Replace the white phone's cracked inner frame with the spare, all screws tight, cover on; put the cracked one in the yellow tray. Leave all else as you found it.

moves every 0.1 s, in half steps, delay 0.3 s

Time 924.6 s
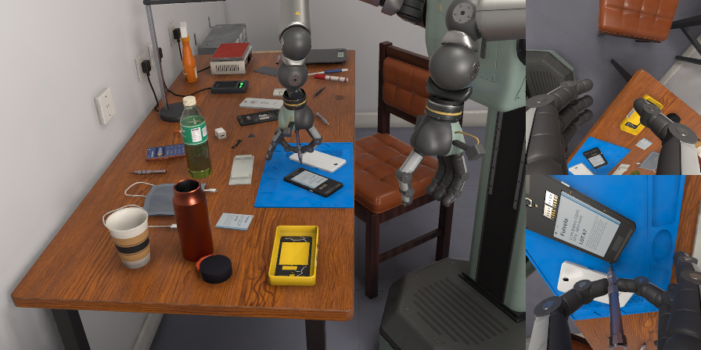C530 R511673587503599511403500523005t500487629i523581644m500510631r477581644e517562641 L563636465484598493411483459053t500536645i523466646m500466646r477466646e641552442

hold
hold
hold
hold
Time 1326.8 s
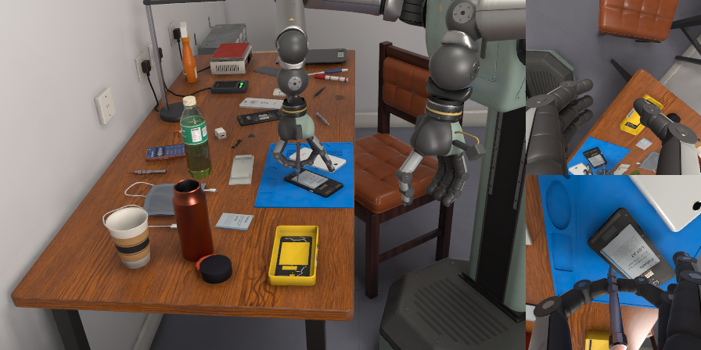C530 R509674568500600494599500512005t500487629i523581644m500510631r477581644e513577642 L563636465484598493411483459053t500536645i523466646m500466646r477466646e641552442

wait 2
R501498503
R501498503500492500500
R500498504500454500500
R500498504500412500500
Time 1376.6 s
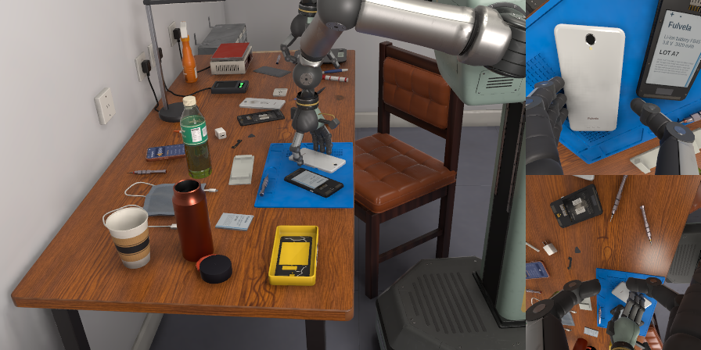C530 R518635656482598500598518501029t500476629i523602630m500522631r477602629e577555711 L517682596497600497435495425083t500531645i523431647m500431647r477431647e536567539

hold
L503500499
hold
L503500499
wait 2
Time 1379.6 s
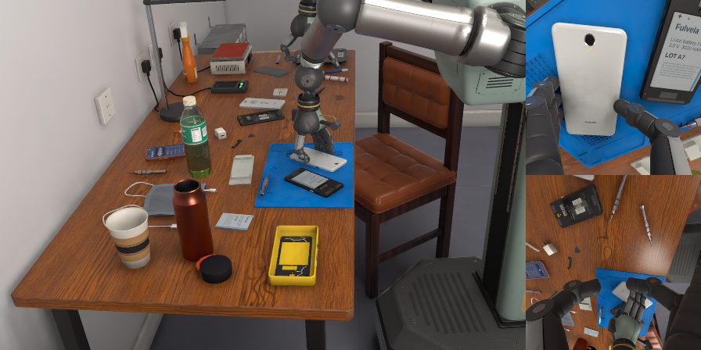C530 R518635656482598500598518501029t500476629i523602630m500522631r477602629e577555711 L518684597496600496436495423067t500510640i523425646m500425646r477425646e536568540

Lt500499502m500502500r500501501
hold
Lt500497498i500497498m500499499r500498498
Lm500497498r500497498
Lt500498498
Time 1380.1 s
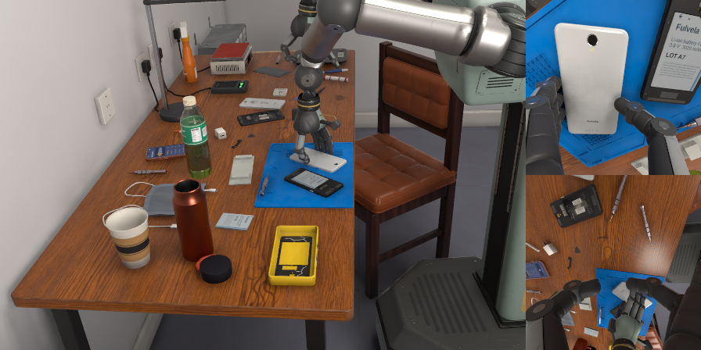C530 R518635656482598500598518501029t500476629i523602630m500522631r477602629e577555711 L518684597496600496436495423065t500510644i523427647m500427646r477426647e536568540

Lt500498498m500497498r500499499
Lt500497498i500499499m500502500r500501500
Lt500497497i500499499m500504501r500502500
Lt500496498i500498499m500506502r500504501
Lt500496498m500508503r500505502
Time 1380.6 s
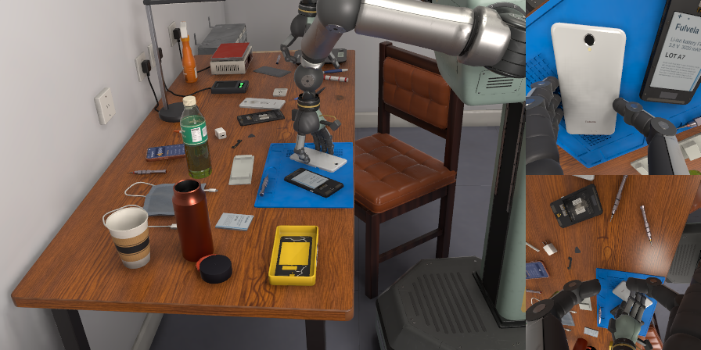C530 R518635656482598500598518501029t500476629i523602630m500522631r477602629e577555711 L518684597496600496436495423066t500508642i523424645m500425644r477424645e536568540

Lt500495498
Lt500494498
Lt500493497
Lt500492497
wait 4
L501498498
hold
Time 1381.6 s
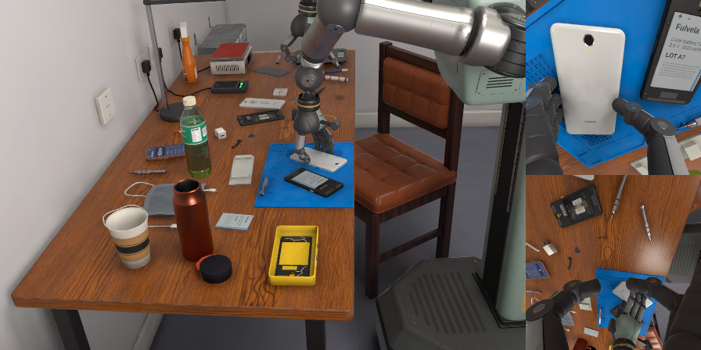C530 R518635656482598500598518501029t500476629i523602630m500522631r477602629e577555711 L517684597496600496436495423064t500508643i523422644m500426645r477425645e536568540

hold
hold
L501496498
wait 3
L503496499
hold
hold
L502496497
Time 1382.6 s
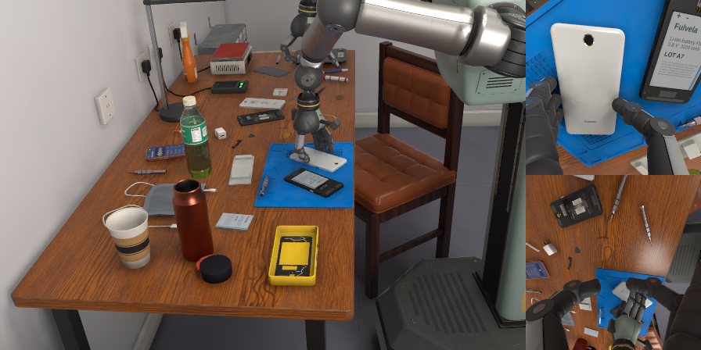C530 R518635656482598500598518501029t500476629i523602630m500522631r477602629e577555711 L517683597496600496436495423064t500508643i523422644m500426645r477425645e536568540

hold
L501496498
L503496499
L503494499
L503494499
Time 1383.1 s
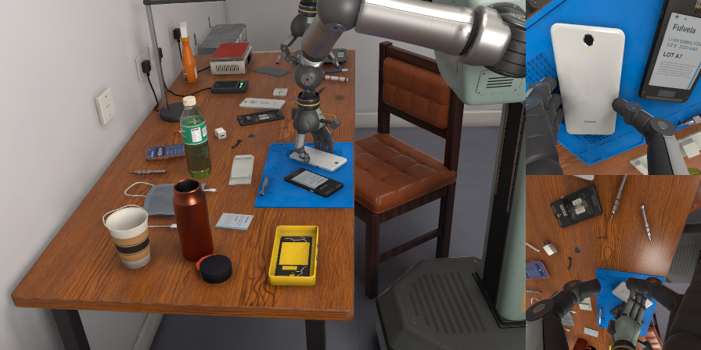C530 R518635656482598500598518501029t500476629i523602630m500522631r477602629e577555711 L517683597496600496436495423064t500508643i523422644m500426645r477425645e536568540

hold
hold
L502498497
hold
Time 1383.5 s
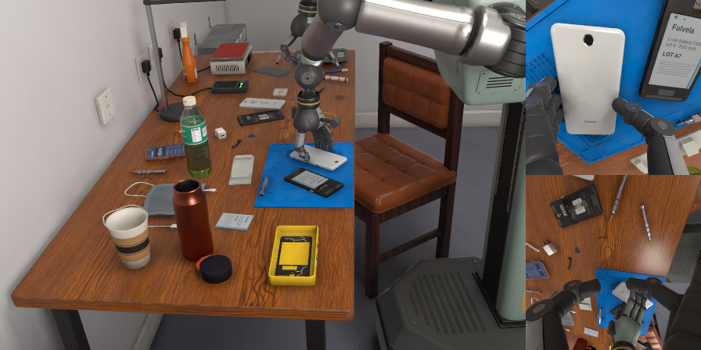C530 R518635656482598500598518501029t500476629i523602630m500522631r477602629e577555711 L517682597496600496436495423064t500508643i523422644m500426645r477425645e536567540

hold
L501494498
L501488498
L501486491
L499488483e503486490
L496492467500502500500
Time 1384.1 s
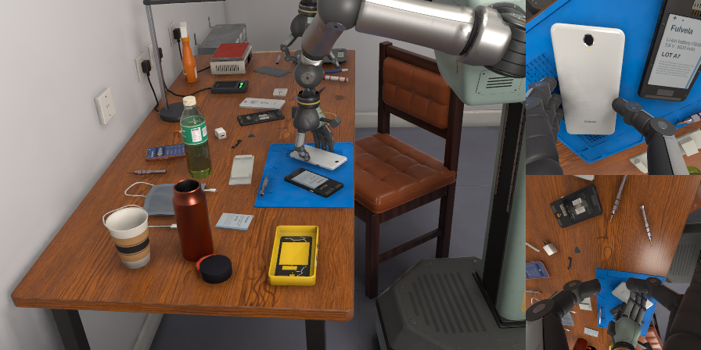C530 R518635656482598500598518501029t500476629i523602630m500522631r477602629e577555711 L517681597496600496436495423064t500508643i523422644m500426645r477425645e536566539

L496496456
L495498450500502500500
L492498451500504500500
L492498451500504500500
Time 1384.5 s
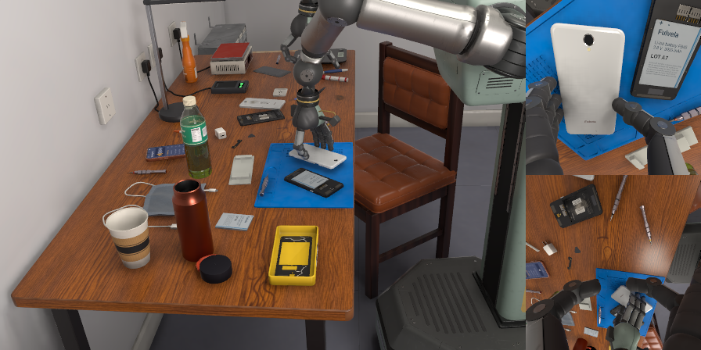C530 R518635656482598500598518501029t500476629i523602630m500522631r477602629e577555711 L517680592496600496435494424064t500508643i523422644m500426645r477425645e537564534

L494498452498504499500
L495498450498504499500
L495500450e503492464
L495500450500504500500
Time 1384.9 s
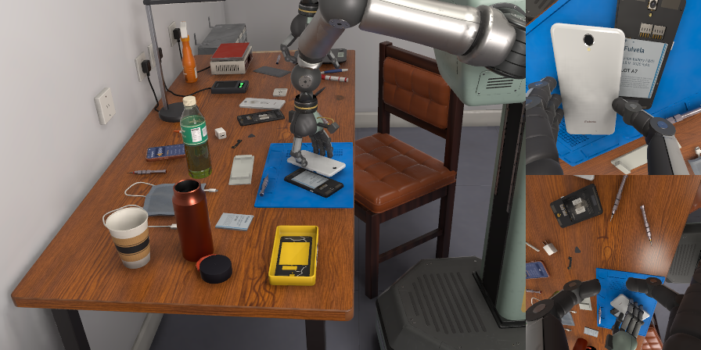C530 R518635656482598500598518501029t500476629i523602630m500522631r477602629e577555711 L515679581496600496433495426064t500508643i523422644m500426645r477425645e537562526

L493498454e502504462
L495500465e500512465
L497502477e498516476
L499504483
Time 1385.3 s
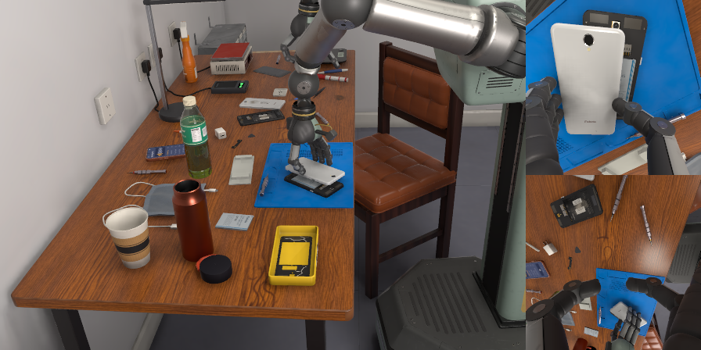C530 R518635656482598500598518501029t500476629i523602630m500522631r477602629e577555711 L513680570497600496431494428064t500508643i523422644m500426645r477425645e537561518

L501506487
L501502491
hold
hold
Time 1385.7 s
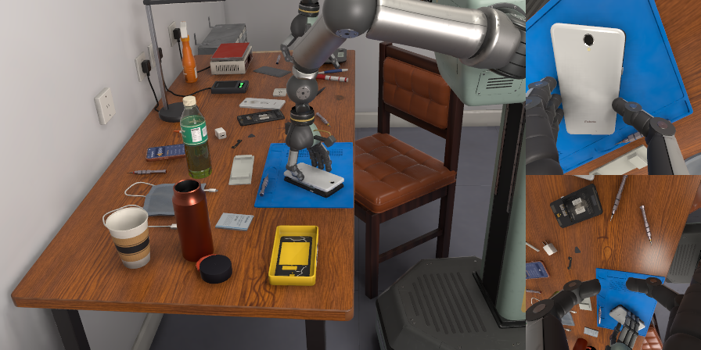C530 R518635656482598500598518501029t500476629i523602630m500522631r477602629e577555711 L512680566497600496431494428064t500508643i523422644m500426645r477425645e537564513

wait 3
L501498498
hold
hold
L502500501500502500500
L502502501
L503504499
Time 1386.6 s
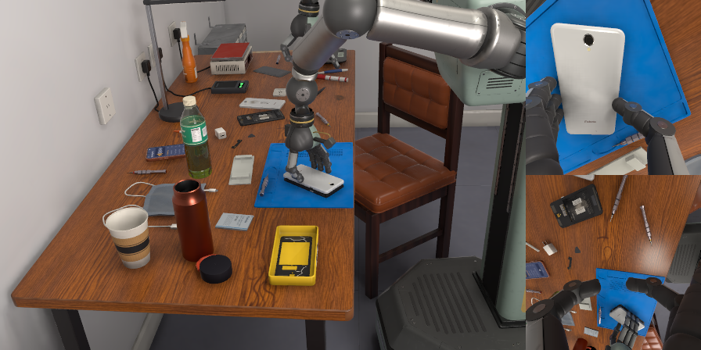C530 R518635656482598500598518501029t500476629i523602630m500522631r477602629e577555711 L512681565497600496431494428064t500508643i523422644m500426645r477425645e537564513

L501504498
L501502498
L503502499
hold
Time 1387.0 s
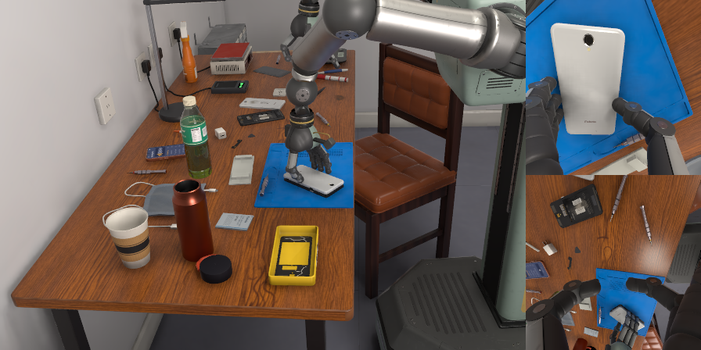C530 R518635656482598500598518501029t500476629i523602630m500522631r477602629e577555711 L512682566497600495431494428064t500508643i523422644m500426645r477425645e537564514

hold
hold
hold
L502500497
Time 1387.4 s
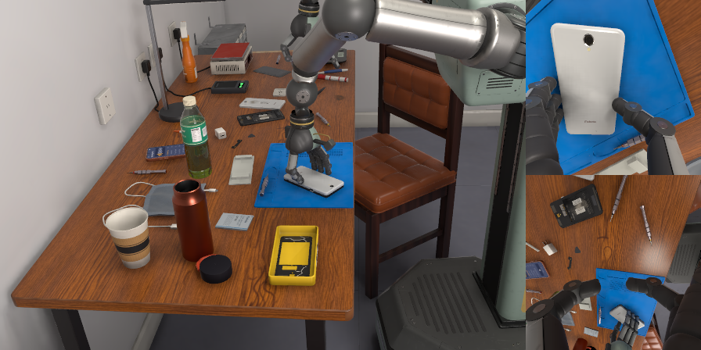C530 R518635656482598500598518501029t500476629i523602630m500522631r477602629e577555711 L512682566497600495431494428064t500508643i523422644m500426645r477425645e537565514

L502502497
L501502498
hold
L501502498
L503504499
L503504499500500500500
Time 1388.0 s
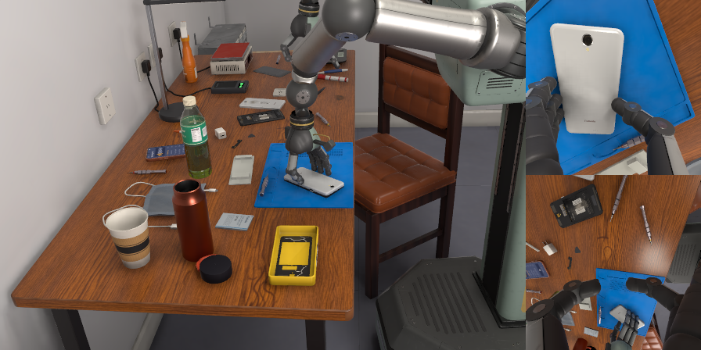C530 R518635656482598500598518501029t500476629i523602630m500522631r477602629e577555711 L512682566497600496431495428063t500507642i523422644m500426645r477426645e537565514

hold
hold
hold
L502500497
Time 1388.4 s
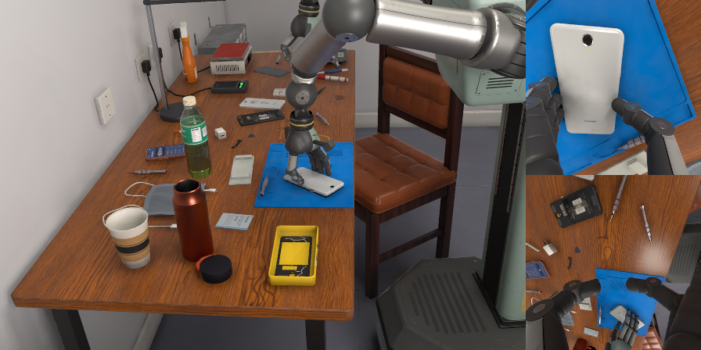C530 R518635656482598500598518501029t500476629i523602630m500522631r477602629e577555711 L512683566497600496430495428063t500507642i523422644m500426645r477426645e536565513

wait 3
Lt500504499i500498500m500492497r500493497
Lr500492497
Lt500505499m500492496r500492496
Lt500506500i500499500m500497499r500498499
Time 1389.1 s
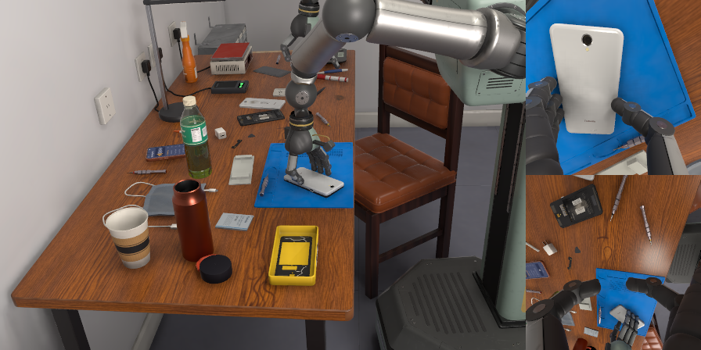C530 R518635656482598500598518501029t500476629i523602630m500522631r477602629e577555711 L511683566497600496430495428063t500506642i523422644m500426645r477425645e537565513

Lt500508501m500501501r500501501
Lt500507502m500503502r500503502
hold
hold
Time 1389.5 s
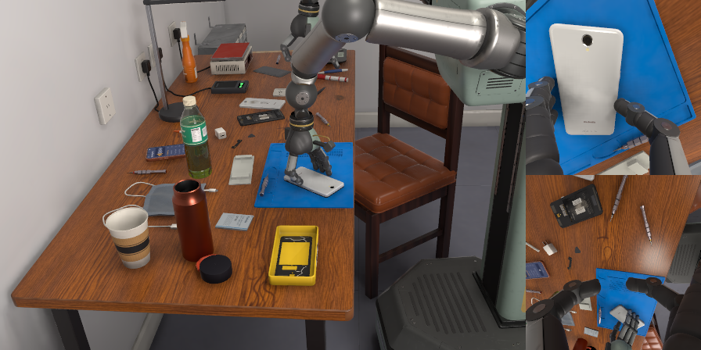C530 R518635656482598500598518501029t500476629i523602630m500522631r477602629e577555711 L512683566497600496430495428076t500512641i523420644m500418642r477418642e536565513

Lm500501501
Lt500500499
Li500500499
hold
Lt500503502
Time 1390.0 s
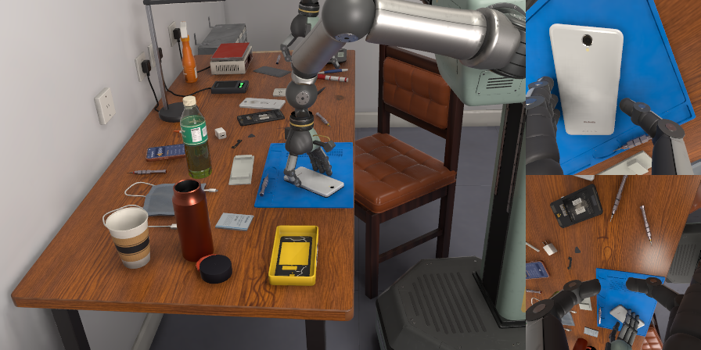C530 R518635656482598500598518501029t500476629i523602630m500522631r477602629e577555711 L512683566497600496430495428078t500517642i523420644m500421644r477421644e536565513

L503494499
L503490499
L503486499
L503486499
L508482502
L515480506
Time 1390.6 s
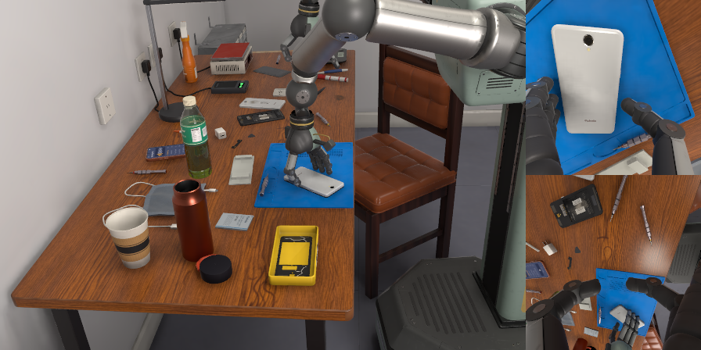C530 R518635656482598500598518501029t500476629i523602630m500522631r477602629e577555711 L512682566497600496430495428081t500520644i523419643m500421644r477421644e537564513

L521484508503500499500i500500501
L524492510505500496500
L525496513508500495500
L525498513507500497500i500501500
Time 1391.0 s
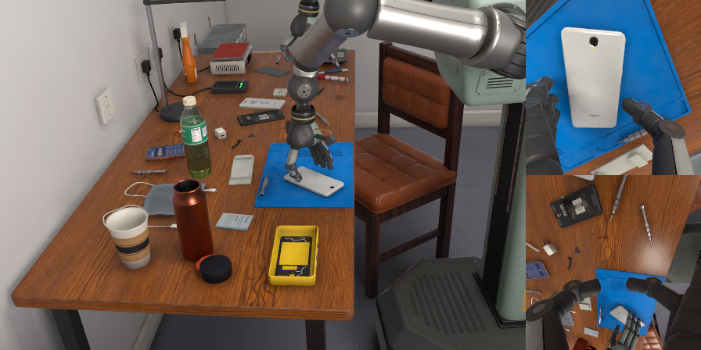C530 R518635656482598500598518501029t500476629i523602630m500522631r477602629e577555711 L514678567497600496430495428081t500520644i523419643m500421644r477421644e538562512

L515498506504500498500
hold
hold
Lt500518504i500509502m500509502r500509502
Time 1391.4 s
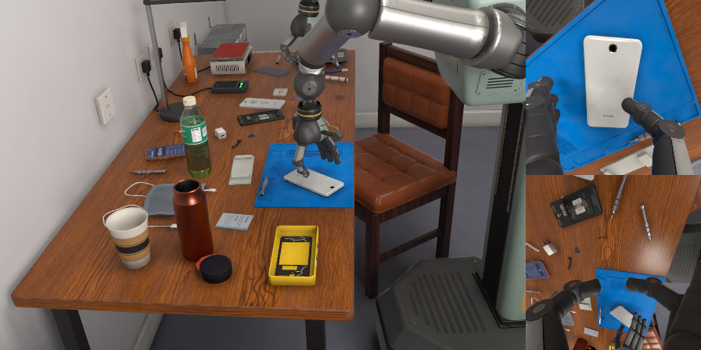C530 R518635656482598500598518501029t500476629i523602630m500522631r477602629e577555711 L519677570499600500430500428081t500520644i523420644m500421644r477421644e538563511

Lt500546503i500509503m500508502r500509503
Lt500551500i500504502m500503502r500503502
Lt500538497
hold
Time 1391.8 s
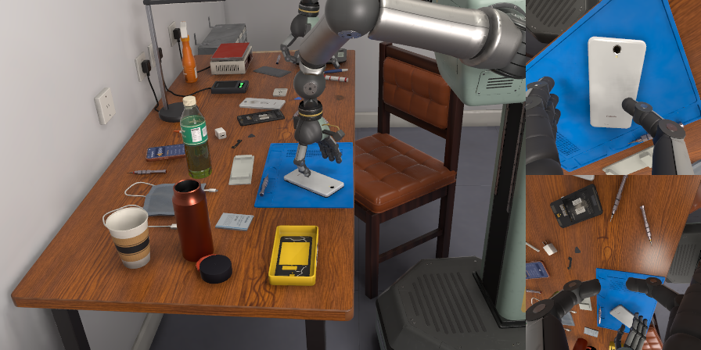C530 R518635656482598500598518501029t500476629i523602630m500522631r477602629e577555711 L519677570500600501430500428084t500528647i523425645m500426646r477425645e538563511

Lt500508498
Lt500506498
Lt500504499
hold
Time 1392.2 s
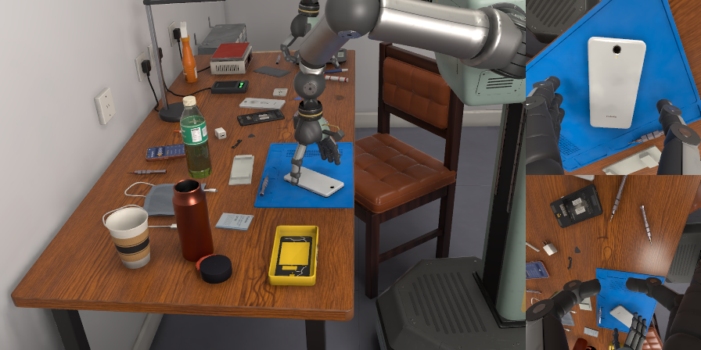C530 R518635656482598500598518501029t500476629i523602630m500522631r477602629e577555711 L519677570500600500430500428126t500571646i523426646m500426647r477426646e538563511

Lt500498500i500502500m500502500r500502500
L503500499t500494500i500506500m500505500r500506500
L503502499t500491500i500509500m500508500r500508500
L504504498t500490500i500510500m500509500r500510500
L504504498t500490500i500510500m500510500r500510500
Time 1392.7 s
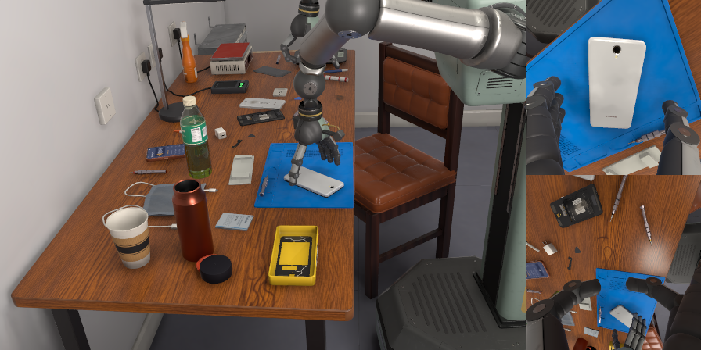C530 R518635656482598500598518501029t500476629i523602630m500522631r477602629e577555711 L519678570500600500430500428124t500571645i523430647m500430647r477430647e538563511

L503504499t500492500i500510500m500510500r500510500
Lt500494500i500511500m500510500r500510500
L501500498t500494499i500511500m500510499r500511500
Lt500494499i500511500m500510499r500511500
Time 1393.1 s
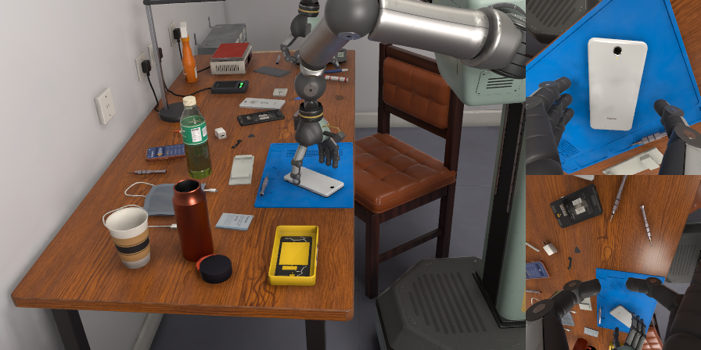C530 R518635656482598500598518501029t500476629i523602630m500522631r477602629e577555711 L519679570500600500430500428103t500561646i523442647m500441647r477441647e537563511

Lt500493500i500511500m500510500r500511500
Lt500492500i500512500m500511500r500511500
Lt500491500i500512500m500511500r500512500
Lt500490500i500512500m500512500r500512500
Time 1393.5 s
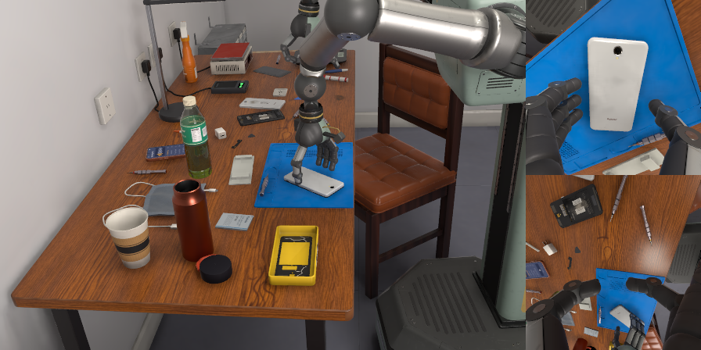C530 R518635656482598500598518501029t500476629i523602630m500522631r477602629e577555711 L519679570500600500430500428084t500555645i523455647m500453646r477454647e537564511

Lt500490500i500512500m500512500r500512500
Lt500490500i500505500m500511500r500505500
Lt500491500i500505500m500505500r500505500
Lt500490500m500504500r500504500
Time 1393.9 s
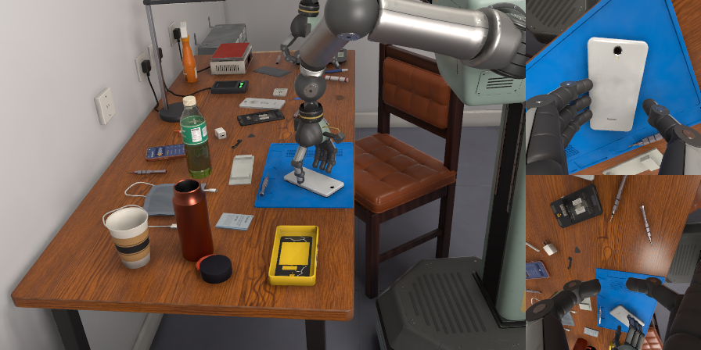C530 R518635656482598500598518501029t500476629i523602630m500522631r477602629e577555711 L519679570500600500430500428061t500545645i523469647m500467647r477468647e537564511

Lt500489500
Lt500495499i500503499m500504499r500503499
Lt500499500i500501500m500501500r500501500
Lt500498500
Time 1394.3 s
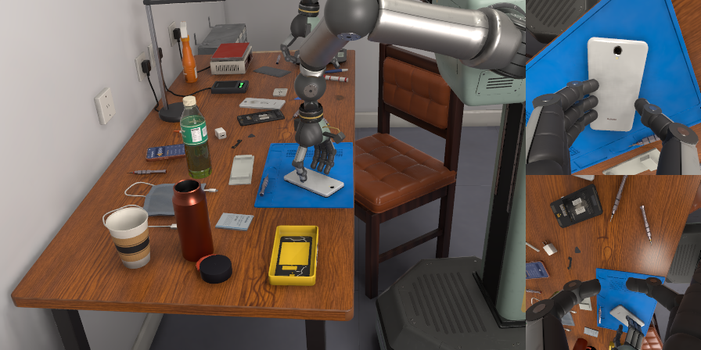C530 R518635656482598500598518501029t500476629i523602630m500522631r477602629e577555711 L519679570500600500430500428043t500534645i523474647m500473647r477473647e537564511

Lt500494499i500502500m500502500r500502500
Lt500481495i500509498m500509498r500509498
Lt500498500i500499500m500499500r500499500
Lt500502501
Lt500506502r500495501
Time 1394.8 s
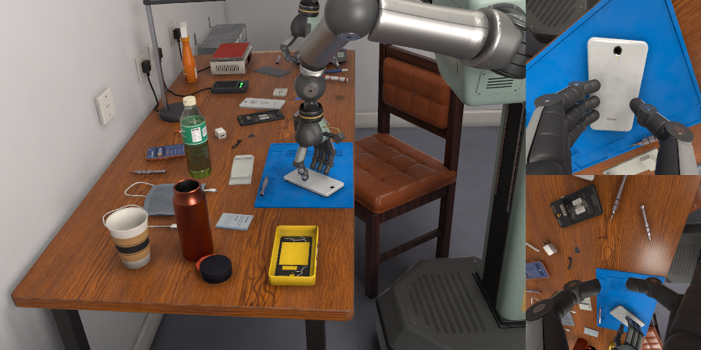C530 R518635656482598500598518501029t500476629i523602630m500522631r477602629e577555711 L519679570500600500430500428031t500526644i523477646m500477646r477477646e537564511

hold
hold
hold
hold
L503502499
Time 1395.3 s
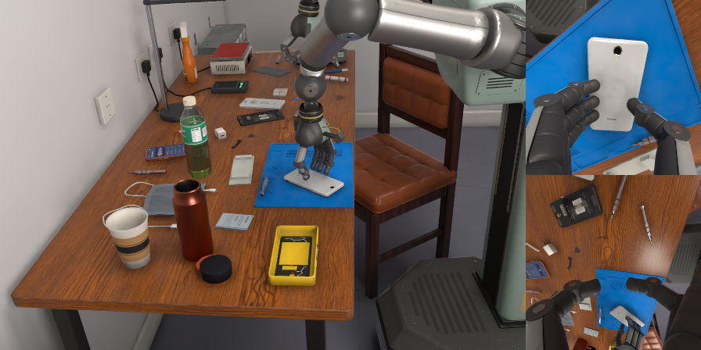C530 R518635656482598500598518501029t500476629i523602630m500522631r477602629e577555711 L519679570500600500430500428036t500527645i523474646m500474646r477474647e537564511

L503506499499498502500
L501508498
L502506497500500500500
L504506498
L503506499
L503506499
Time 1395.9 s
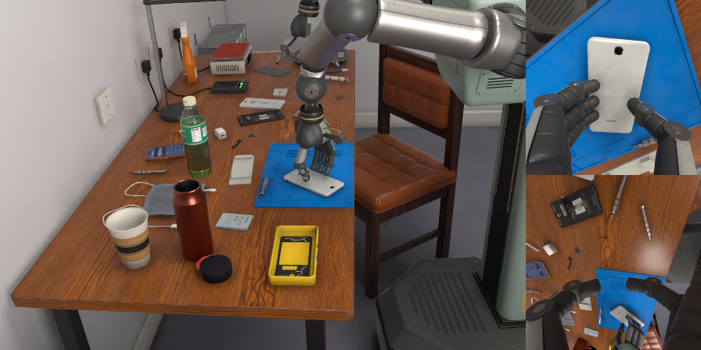C530 R518635656482598500598518501029t500476629i523602630m500522631r477602629e577555711 L519680570499600500431500428036t500527645i523474646m500474646r477474647e537565511

L503506499
L501506498
L501508498
L501510498
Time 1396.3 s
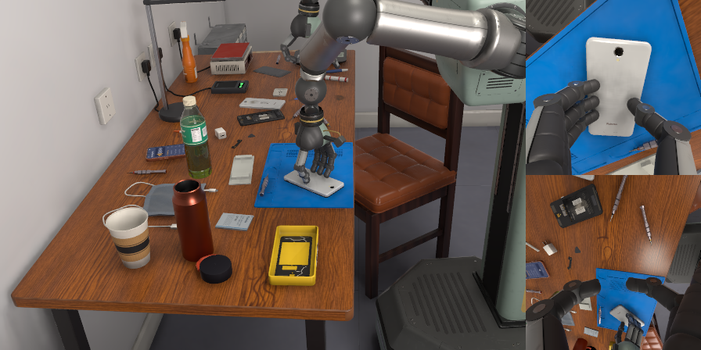C530 R518635656482598500598518501029t500476629i523602630m500522631r477602629e577555711 L519682570500600500431500428036t500527645i523474646m500474646r477474647e537566512

L501514498
L502516497
L502518497i500499501
L502522497m500499501
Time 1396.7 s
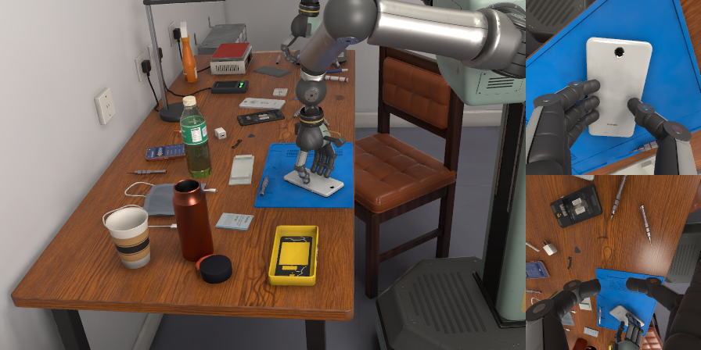C530 R518635656482598500598518501029t500476629i523602630m500522631r477602629e577555711 L519682570500600500431500428036t500528645i523475646m500474646r477475646e536566512

L502524497
L502524497i500498501e495512509
L502528497r500498500e495512513
L502530497i500498502r500498501e493520508
L502532497e493522508
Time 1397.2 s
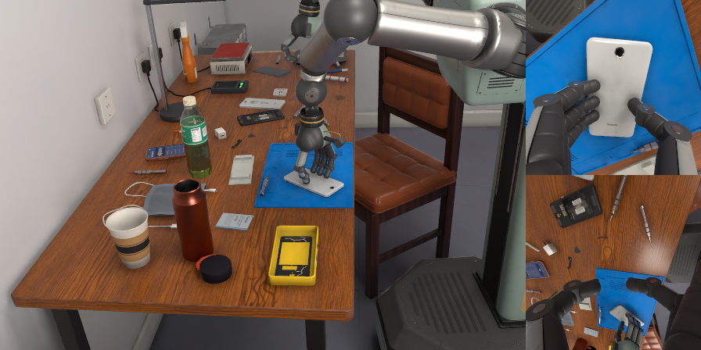C530 R518635656482598500598518501029t500476629i523602630m500522631r477602629e577555711 L519682570500600500431500428036t500528645i523475646m500475646r477475646e536566512

Lm500498502
Lt500499501i500497502
Lr500497501
Lm500497502
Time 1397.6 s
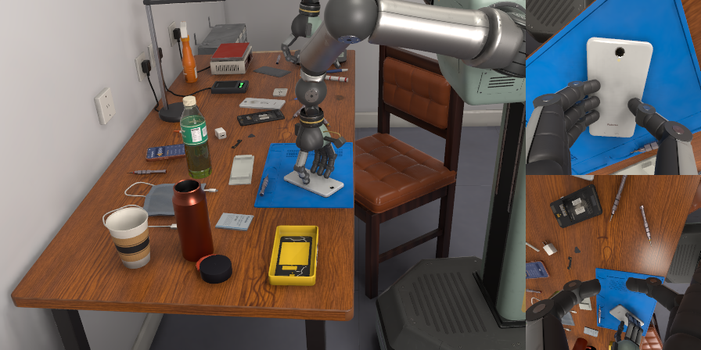C530 R518635656482598500598518501029t500476629i523602630m500522631r477602629e577555711 L519682570500600500431500428036t500528644i523475646m500475646r477475646e536566513

hold
L502522497t500499501i500496503r500497502
L502512497
L502504497t500499501m500497502r500497502
L504492498i500496502r500497501
L504480498
L504470498t500500499i500499499m500500499r500500499
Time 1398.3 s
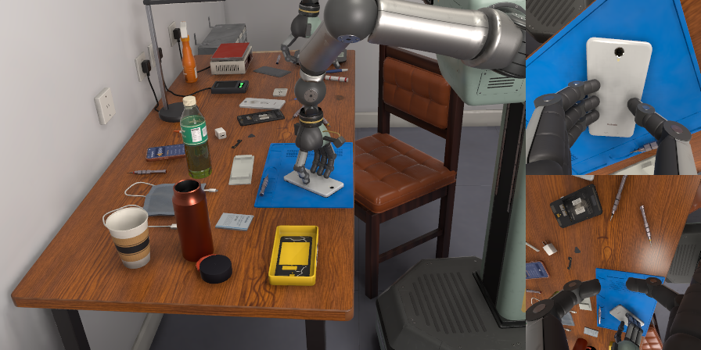C530 R518635656482598500598518501029t500476629i523602630m500522631r477602629e577555711 L519682570501600500431501428036t500527645i523474647m500474647r477474647e537565512

L503478499t500501499i500502498m500502499r500502499
Lm500502499
Li500502499
hold
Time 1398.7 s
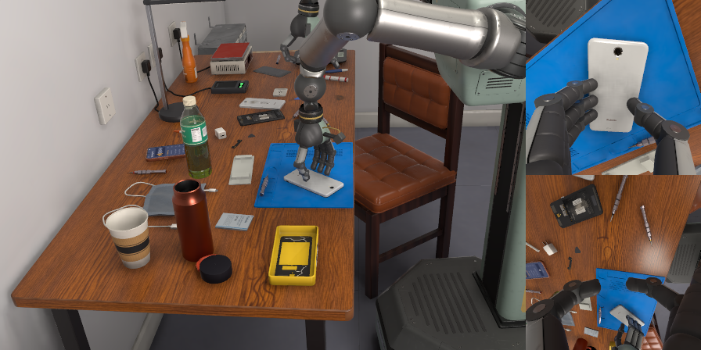C530 R518635656482598500598518501029t500476629i523602630m500522631r477602629e577555711 L519677570500600500431500428037t500527645i523472648m500473647r477473647e538562511

hold
L504498498
L501498498t500503500i500497500m500497500r500497500
L498500499t500507500i500493500m500493500r500493500
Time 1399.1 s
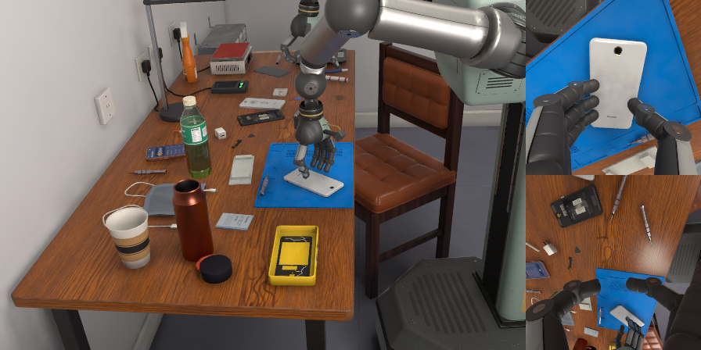C530 R518635656482598500598518501029t500476629i523602630m500522631r477602629e577555711 L519678570500600500431500428037t500528645i523474647m500474647r477474647e538562511

L499502502t500510500i500490500m500490500r500490500
L499504502t500512500i500489500m500489500r500489500
L499502502t500512500i500488500m500488500r500489500
L499502502t500513500i500488500m500488500r500488500
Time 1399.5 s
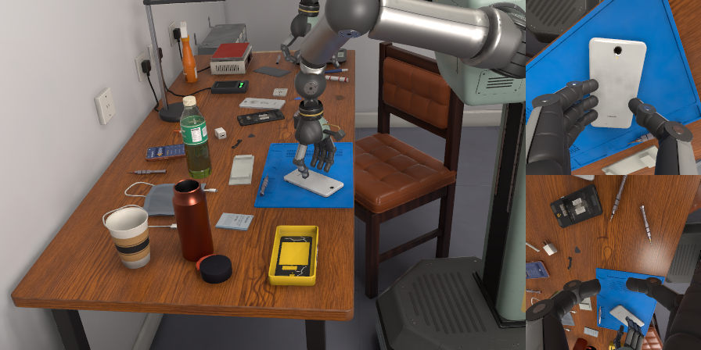C530 R518635656482598500598518501029t500476629i523602630m500522631r477602629e577555711 L519678570500600500431500428047t500533645i523468647m500468647r477468647e538563511

L497502501t500513500i500488500m500488500r500488500
L497502501t500513500i500488500m500488500r500488500
L499502502t500510500i500491500m500491499r500491499
L499502502
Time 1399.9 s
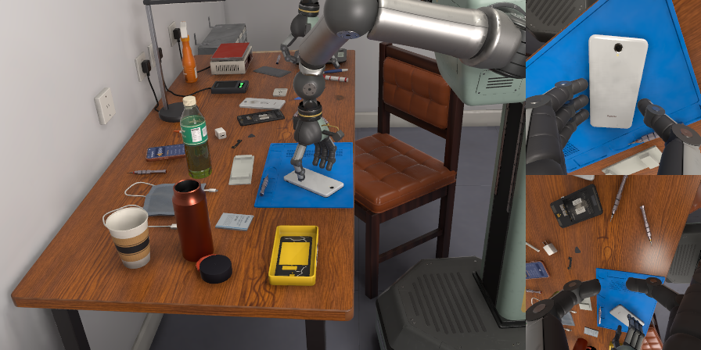C530 R518635656482598500598518501029t500476629i523602630m500522631r477602629e577555711 L518678571500600500431500428075t500547645i523454647m500454647r477454647e537563512

L499502502
L497502501m500499500r500499500
hold
L500500500
